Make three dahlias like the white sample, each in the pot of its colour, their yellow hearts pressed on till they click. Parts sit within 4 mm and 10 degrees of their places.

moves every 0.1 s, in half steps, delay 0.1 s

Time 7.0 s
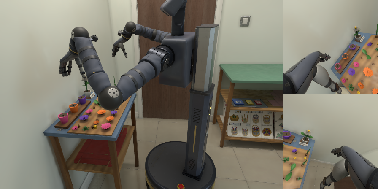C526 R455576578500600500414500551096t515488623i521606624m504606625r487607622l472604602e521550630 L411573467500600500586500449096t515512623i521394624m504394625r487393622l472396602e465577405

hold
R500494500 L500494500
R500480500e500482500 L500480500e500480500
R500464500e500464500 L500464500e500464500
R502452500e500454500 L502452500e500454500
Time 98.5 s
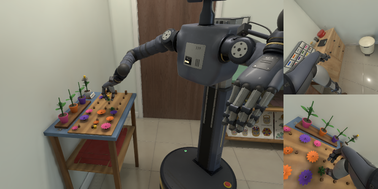C526 R444626503496600501409496542023t515528624i523565625m506566625r490540566l479539560e480576572 L555559338500600500585500553096t515512623i521394624m504394625r487393622l472396602e634564357

hold
hold
hold
hold
R500522500
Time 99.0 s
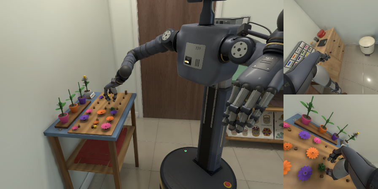C526 R445627503496600501409496542023t515528624i523565625m506566625r490540566l479539560e480576572 L555559338500600500585500553096t515512623i521394624m504394625r487393622l472396602e634564357

R500542500
R500548500
R498542500
R498536500
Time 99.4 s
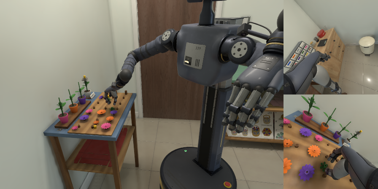C526 R444636503496600501409496542023t515528624i523565625m506566625r490540566l479539560e481580571 L555559338500600500585500553096t515512623i521394624m504394625r487393622l472396602e634564357

R500532500
R500520502
hold
hold
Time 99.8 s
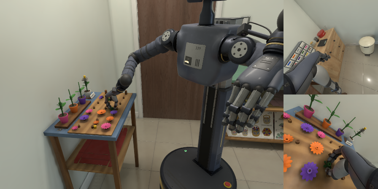C526 R444641503496600501409496542023t515528624i523565625m506566625r490540566l479539560e482581571 L555559338500600500585500553096t515512623i521394624m504394625r487393622l472396602e634564357

R500500500t500504500i500498500m500496500
Rt500505500i500497500m500495500
Rt500505500m500495500
Rt500504500i500497500m500495500
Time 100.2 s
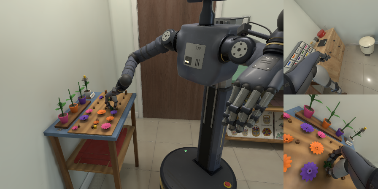C526 R444641503496600501409496542015t515532624i523563625m506561625r490540566l479539560e482582571 L555559338500600500585500553096t515512623i521394624m504394625r487393622l472396602e634564357

Rt500504500i500497500m500495500
Rt500504500i500497500m500495500
Rt500504500i500497500m500495500
Rt500499500i500496501m500499500
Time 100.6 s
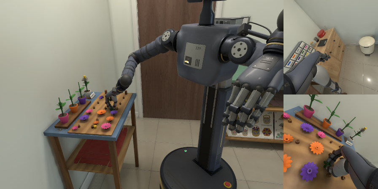C526 R444641503496600501409496542007t515536625i523560625m506556626r490540566l479539560e482582571 L555559338500600500585500553096t515512623i521394624m504394625r487393622l472396602e634564357

Rt500501499i500501500m500499499
Rt500506498i500499499m500497498r500500499l500500499
Rt501512497i500498499m500495498r500500497l501500497
Ri499496499
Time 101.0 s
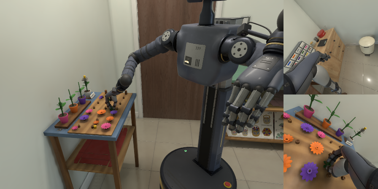C526 R444641503496600501409496542006t516537624i524560625m507556625r490540565l479539558e482582571 L555559338500600500585500553096t515512623i521394624m504394625r487393622l472396602e634564357

Rr500500497l501501497
Ri499495498m499494497r500500497
Rl500500498
Rt500509497r500500497l500500498
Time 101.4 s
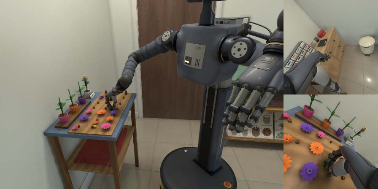C526 R444641503496600501409496542005t516537624i524559625m506555625r491540561l479540555e482582571 L555559338500600500585500553096t515512623i521394624m504394625r487393622l472396602e634564357

Rt500507498i499497499m500496499l500500498
R500496500r500501497l500501498
R500480500m500496498l500501498
R496462501
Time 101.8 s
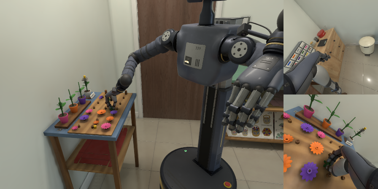C526 R444639503496600501409496542005t516537624i523559625m507556626r491541558l479541552e482581571 L555559338500600500585500553096t515512623i521394624m504394625r487393622l472396602e634564357

R484456500502498500500r499501499l500501499
R469456500502496500500e486474502
R451452500500488500500
R432446501500482500500
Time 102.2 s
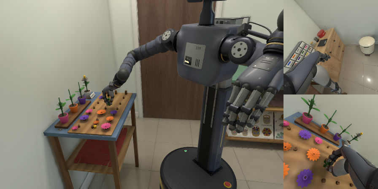C526 R438630503496600502408496538005t516537624i523559625m507555625r490542557l478542551e479576572 L555559338500600500585500553096t515512623i521394624m504394625r487393622l472396602e634564357

R422440501500478500500
R416436501500474500500
R414434501500474500500
R413432500498474500500t499508497i500496499r500501499
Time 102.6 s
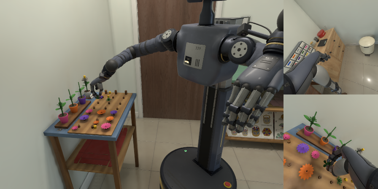C526 R420616503497600502402496521005t516537624i523559625m507555625r490542557l478542551e477569572 L555559338500600500585500553096t515512623i521394624m504394625r487393622l472396602e634564357

R414432501498474500500t499510497m499495498
R414434501500474502500t499511496i499495498m499494498r500501499
R418438500500476502500
R426442500498478500500
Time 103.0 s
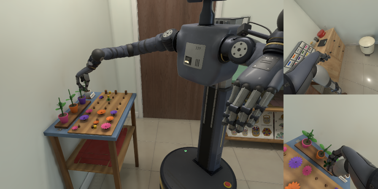C526 R402602503497600501400497502004t515538624i523559625m506555626r490543556l478542551e473565569 L555559338500600500585500553096t515512623i521394624m504394625r487393622l472396602e634564357

R442454500498482500500t501510497m500494497
R459468500500488502500
R480484501500494502500
Rt500508497m500495498
